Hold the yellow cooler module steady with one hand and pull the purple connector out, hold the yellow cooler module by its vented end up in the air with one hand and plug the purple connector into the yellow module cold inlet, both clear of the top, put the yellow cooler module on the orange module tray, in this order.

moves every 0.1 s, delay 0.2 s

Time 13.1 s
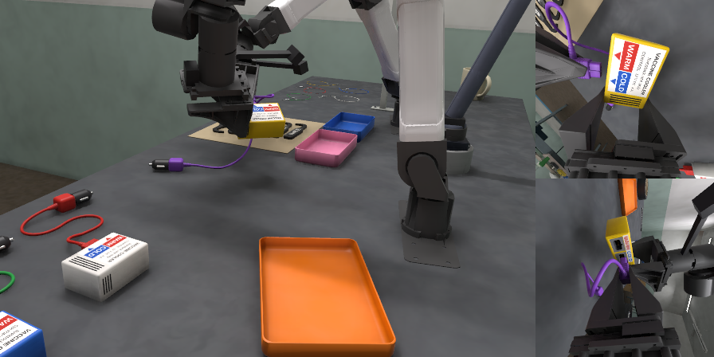C522 R492548464493532406510406467014 L487559451498594534533533412054

L501498502502497499500
hold
hold
hold
R499501498
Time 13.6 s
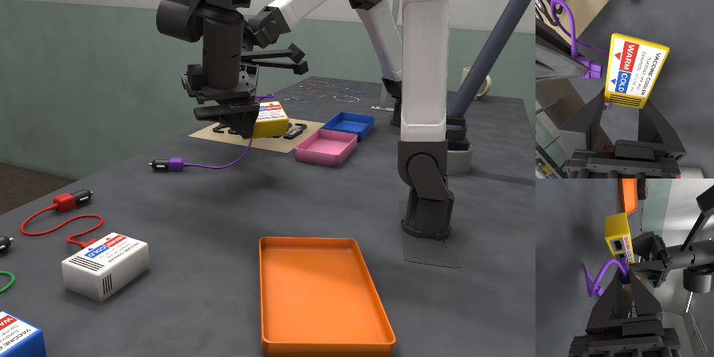C522 R492548464493532406510406467014 L488559451498594535541532415054

R499502497
R499503497
R499503496
R500504496
R500505497
R500505498
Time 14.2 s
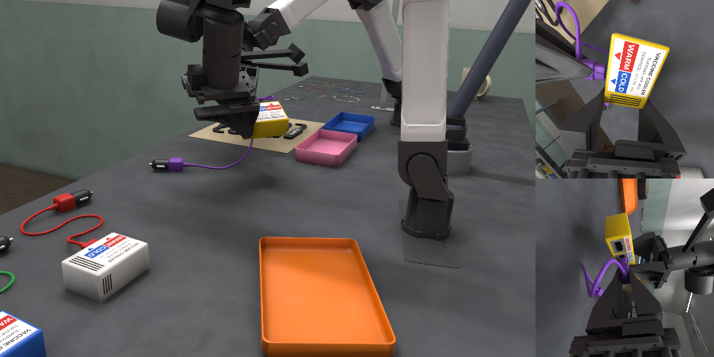C522 R492549463493532406510406467014 L488559451498594535541532415054

R500504498
R500501498
R500500497
hold
R499501498
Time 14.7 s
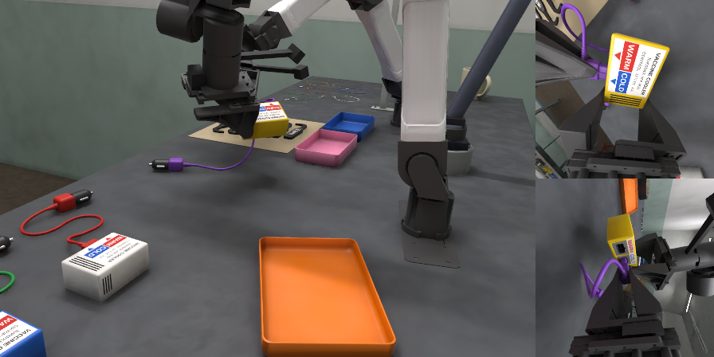C522 R492550462493532406510406467014 L488559451498594535541532415054

hold
R500501499
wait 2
R505504496501499498500 L496491513508498502500
R510507492501498496500 L491484523514497504500
R514509489502497495500 L485479533519496505500
R517512488502496494500 L480473541524496506500
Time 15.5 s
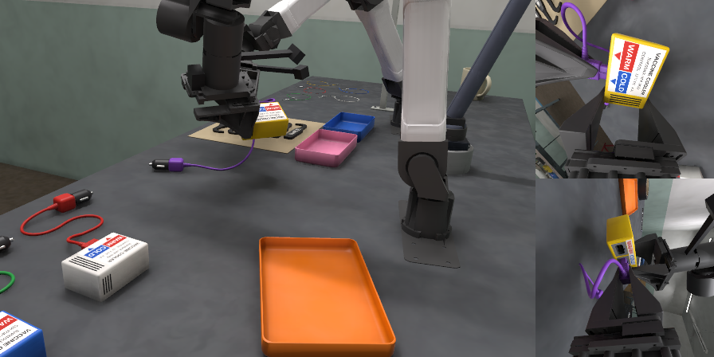C522 R492550461493532406510406467014 L488559451497594535541533415054

R522514486502495492500 L475467548529496507500
R525515485503494491500 L470461553534495508500
R525515487503494491500 L469460554535495508500
R523514490 L470461552533495508500
R519511494502495492500 L475467546528496507500
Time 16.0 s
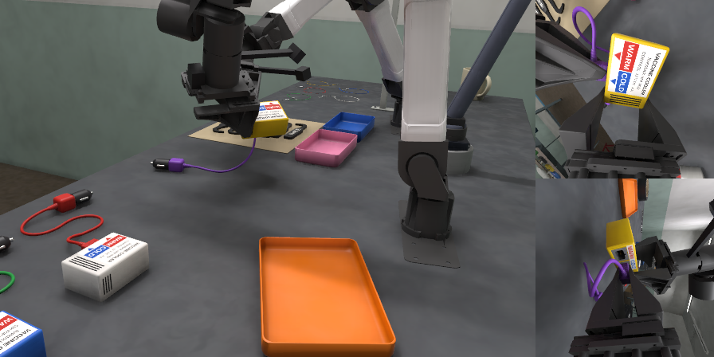C522 R494551458495532406509406467014 L488558452497593537540535415054

R514508497502496494500 L479474538523495506500
R511507499502498495500 L484482529518496504500
R507505501502499496500 L489489520512496502500
R503503503502500498500 L495494511506497501500
R499502504501501499500 L501499502501498499500
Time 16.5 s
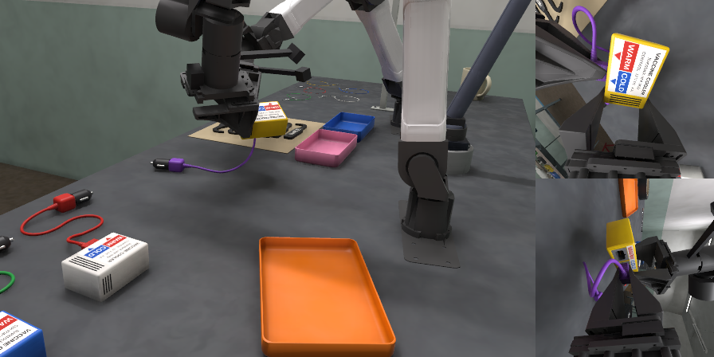C522 R493550459493532406510406467014 L488558452497593536540534415054

R497501504501502500500 L505502496498499498500
R495500504 L508503492496500497500
R499499501 L504500498499500498500
R500499500501500500500 L500496505502499499500
R501500500 L500496506503499500500
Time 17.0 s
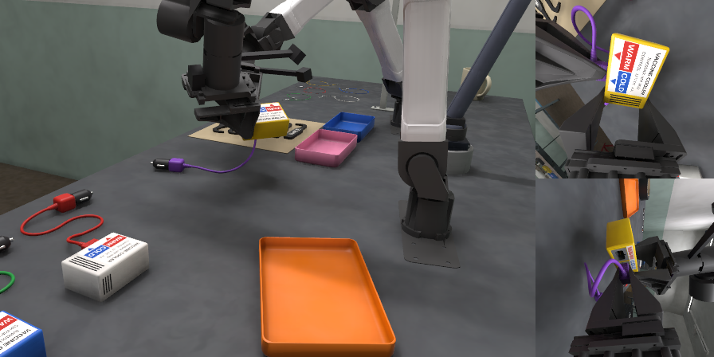C522 R493551460492533406509406466014 L488559451498594534541532414054

L500496505
hold
hold
R500501501500500499526
hold
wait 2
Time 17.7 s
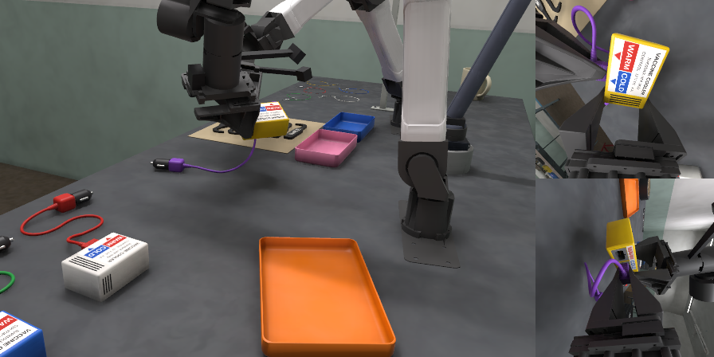C522 R493550460492533406509406466014 L488559451498594534541532414054

R501500501
R502499504
R503497511 L499497503
R504493520 L498497500502498499500
R505489529502500500500 L496498492501496499500
